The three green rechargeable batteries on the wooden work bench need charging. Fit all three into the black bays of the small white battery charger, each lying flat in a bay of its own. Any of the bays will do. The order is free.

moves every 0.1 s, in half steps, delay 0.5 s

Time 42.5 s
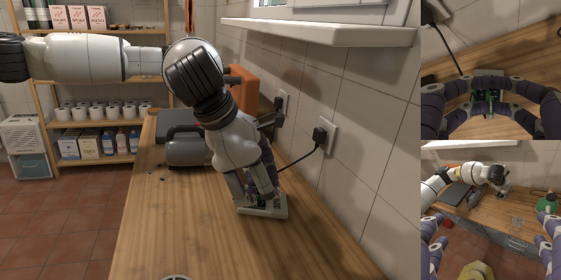C526 R413502320557563553555518419202t529383735i529616735m471616735r471384735e319528202 L536598386550585519491527404000t530512710i529490710m471485711r471516712e474538486

L502524499
L497520500
L496514501
L496508501500502503500
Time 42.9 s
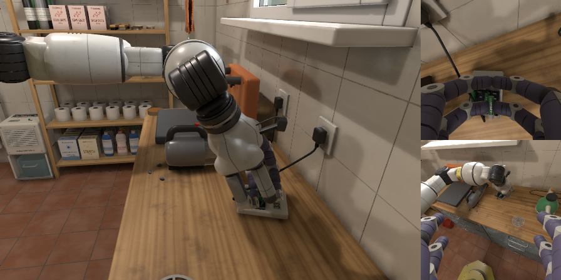C526 R413502321557563553555518419202t529383735i529616735m471616735r471384735e319528202 L539601386549585518489527404000t530512710i529490710m471485711r471516712e475539486

L496508501501502507500
L500506500502500509500
L500506500502500509500
hold
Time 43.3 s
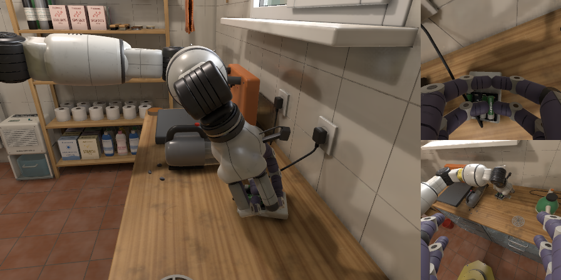C526 R413502320557563553555518419202t529383735i529616735m471616735r471384735e319528202 L539605385549585518488527404000t530512710i529490710m471485711r471516712e474541486

L500500500500500503500
L500500500
hold
Li500501499m500504498
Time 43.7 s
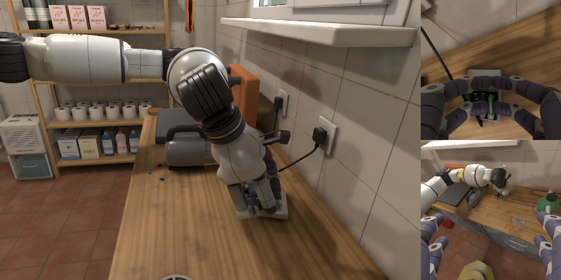C526 R413502320557563553555518419202t529383735i529616735m471616735r471384735e319528202 L538607386546587519487527405000t530512710i529490710m471485711r471516711e475541485

Lt500502499i500498499m500501498r500498498
Lt500507500i500492500m500496499r500503499
Lt500510501i500488500m500493499r500506499
Li500490501m500493500r500507500
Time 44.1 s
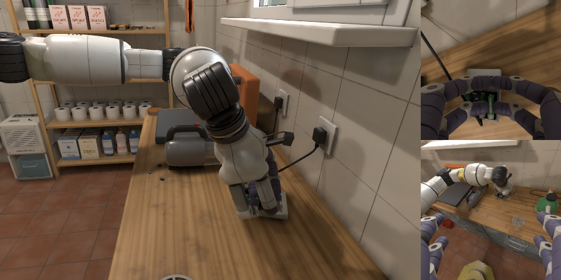C526 R413502320557563553555518419202t529383735i529616735m471616735r471384735e319528202 L538607386544588519486527405000t530512710i529490710m471485711r471516711e475541485

hold
Lt500501500r500502500
hold
hold
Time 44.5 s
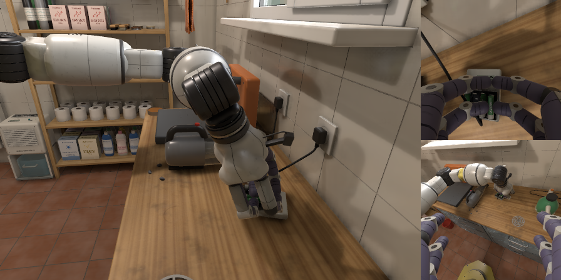C526 R413502320557563553555518419202t529383735i529616735m471616735r471384735e319528202 L538607386544588519486527405006t530517710i529485710m471483710r471517710e475541485

L500498500
L500492500
L500474500
L501458502502500499500
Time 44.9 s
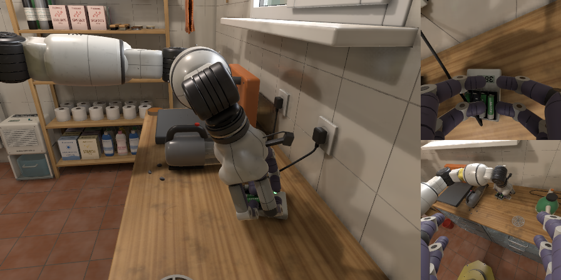C526 R413502320557563553555518419202t529383735i529616735m471616735r471384735e319528202 L538607386544588519486527405020t530523711i529478711m471477710r471523711e475541485

L505464509507502499500
L511482517514502498500
L518498524520504496500
L516506523520504496500
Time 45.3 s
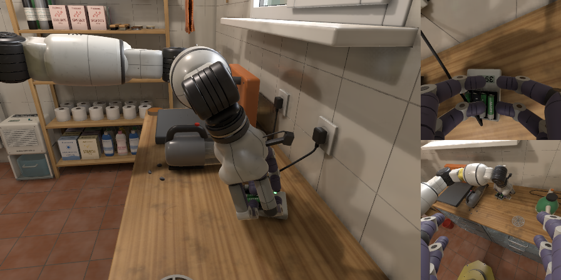C526 R413502320557563553555518419202t529383735i529616735m471616735r471384735e319528202 L538606386544588519486527405020t530523711i529478711m471477710r471523710e475540485

L507512515
L503514503
L500516500502500499500
L500514500
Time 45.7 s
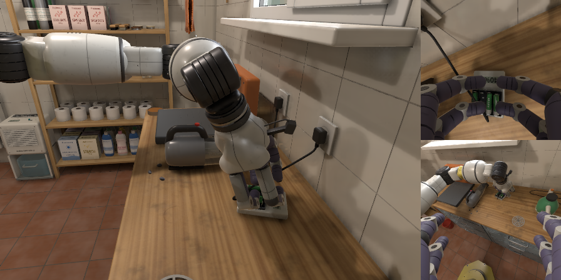C526 R413502320557563553555518419202t529383735i529616735m471616735r471384735e319528202 L540600388545586523485533407020t530523711i529478711m471477710r471523710e475538483

L500512500
L500512500
L500516500r500503503
L501518502
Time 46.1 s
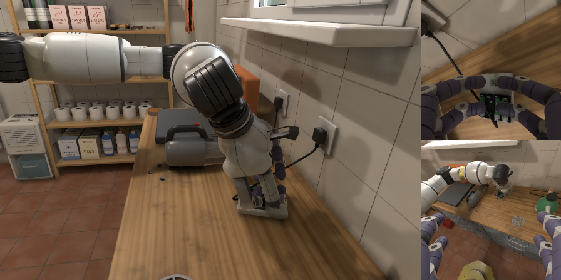C526 R413502320557563553555518419202t529383735i529616735m471616735r471384735e319528202 L542602391547584529484540410020t530523711i529478711m471477710r471523710e476538481

L501518502r500506505
L503516500
L502518499r500509506
L502520499r500510507
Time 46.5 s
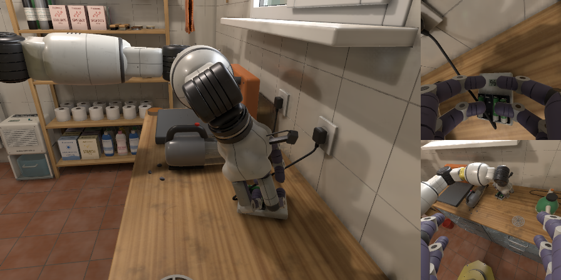C526 R413502320557563553555518419202t529383735i529616735m471616735r471384735e319528202 L541603391547584529484540410020t530523711i529478711m471477710r471519708e476539481

L501518502r500512508
L502518506r500515509
L501512507r500514508
L502514509r500515508
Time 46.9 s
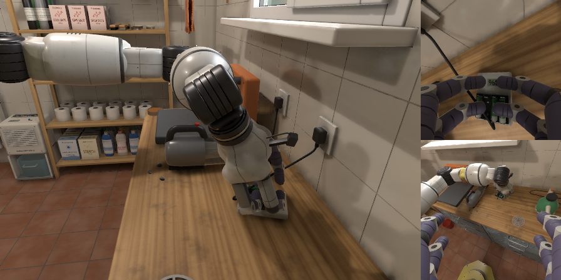C526 R413502320557563553555518419202t529383735i529616735m471616735r471384735e319528202 L541604390546584528484540410020t530523711i529478711m471477710r471517707e476540481

Lr500515508
Lr500516509
L503516503
Lr500516509
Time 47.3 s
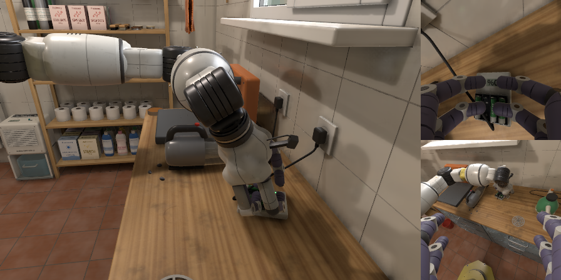C526 R413502320557563553555518419202t529383735i529616735m471616735r471384735e319528202 L541605391546584528483540410020t530523711i529478711m471477710r471518708e476540481

L501514502r500517509
L501508502r500517510
L501500502r500517510
L501494502r500517509
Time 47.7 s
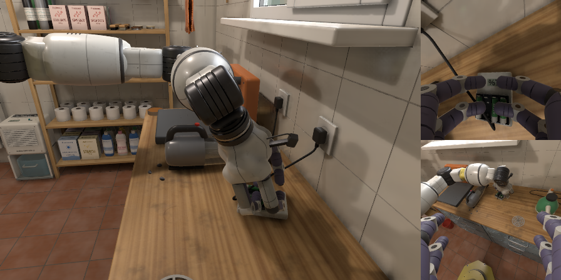C526 R413502320557563553555518419202t529383735i529616735m471616735r471384735e319528202 L541605391546584528483539410020t530523711i529478711m471477710r471520709e476540482

L503488500
L499470498
L493452498r500510503
L486440502r500497498
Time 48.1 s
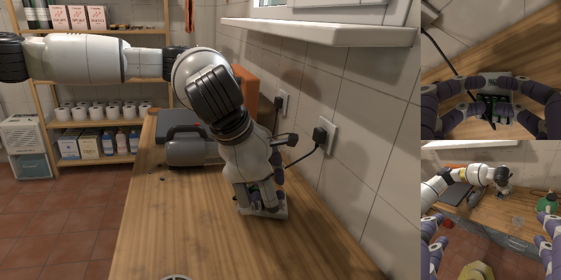C526 R413502321557563553555518419202t529383735i529616735m471616735r471384735e319528202 L541605391546584528483540410020t530523711i529478711m471477710r471522710e475539482

L482438507r500488494e501456504
L482450507r500488494e498446507
L485466507r500492495e498450504
L490482503e498470504
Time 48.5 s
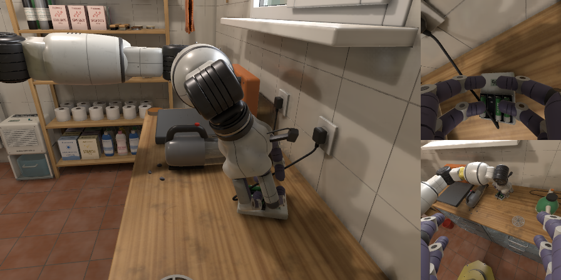C526 R414502320557563553555518419202t529383735i529616735m471616735r471384735e319528202 L541600392547584529483540410020t530523711i529478711m471477710r471535718e476537482

Lr500498499
hold
hold
L488490505497500503500t500506500i500494500m500494500r500506500
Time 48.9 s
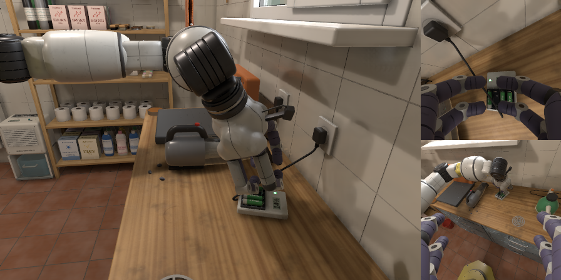C526 R413502321557563553555518419202t529383735i529616735m471616735r471384735e319528202 L538589392548583529484540410020t530523711i529478711m471477710r471525712e475528484

L475478510494502502500t500515503i500482508m500482508r500518508
L456458519485504504500t500519515i500477521m500477521r500523521
L435446525481504508500t500528522i500475519m500475519r500525519
L420438532476504509500t500521517
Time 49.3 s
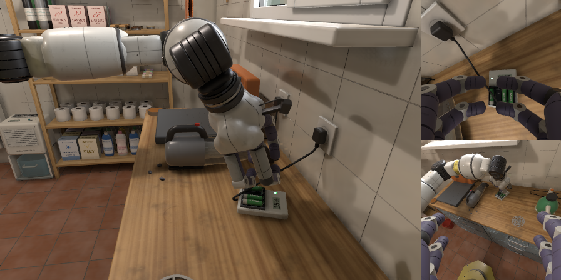C526 R414502320557563553555518419202t529383735i529616735m471616735r471384735e319528202 L537587393547583529484540410020t530523711i529478711m471477710r471523710e475527484

L412440534473504512500i500487506m500488506r500512506
L408444537472504513500t500505502i500492503
L408454537473504515500t500501499i500495502r500505502
L416466533475504513500t500502500e450492591
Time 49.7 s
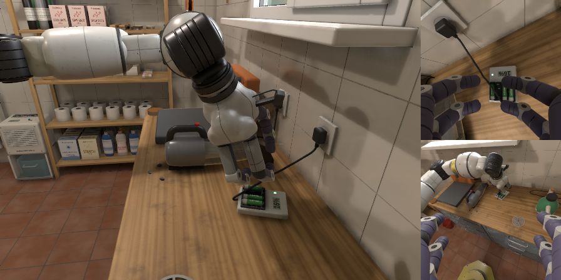C526 R413502320557563553555518419202t529383735i529616735m471616735r471384735e319528202 L528580396546587520481532407067t530545726i529453729m471453729r471547729e472525494

L425476528479504512500e454496577
L444484523485504510500
L465492514491502508500
L484498506
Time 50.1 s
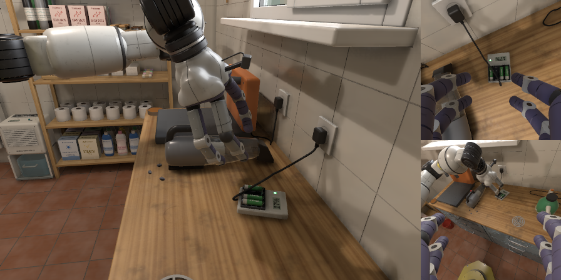C526 R413502321557563553555518419202t529383735i529616735m471616735r471384735e319528202 L512570401542591504477515404092t530558734i529441734m471441735r471559735e464524514

L494500502499500506500
hold
hold
L502500499
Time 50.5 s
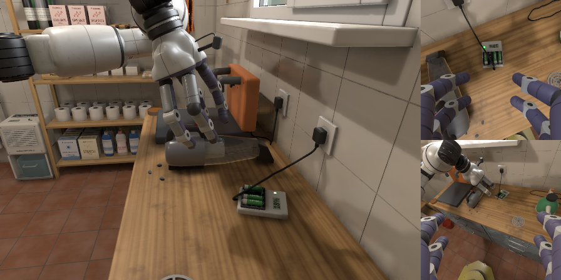C526 R413502321557563553555518419202t529383735i529616735m471616735r471384735e319528201 L498565406538592490473500404094t530560734i529441734m471441735r471560734e455524527

hold
hold
L502500499
hold
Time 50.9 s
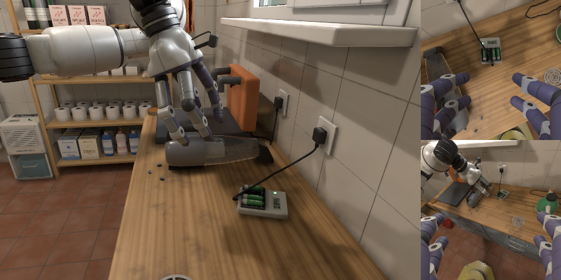C526 R413502320557563553555518419202t529383735i529616735m471616735r471384735e319528202 L496565406536593489473498404094t530560734i529441734m471441735r471560734e455524527

hold
hold
hold
hold
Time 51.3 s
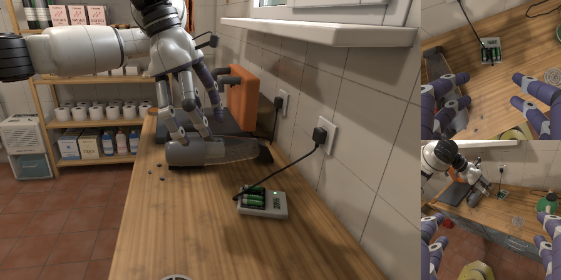C526 R413502320557563553555518419202t529383735i529616735m471616735r471384735e319528202 L496565406536593489473499404094t530560734i529441734m471441735r471560734e455524527

hold
hold
hold
hold
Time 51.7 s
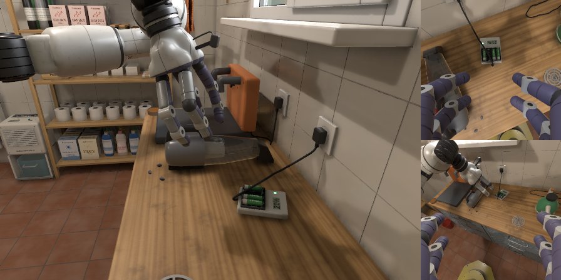C526 R413502320557563553555518419202t529383735i529616735m471616735r471384735e319528202 L496565406536593489473499404094t530560734i529441734m471441735r471560734e455524527

hold
hold
hold
hold
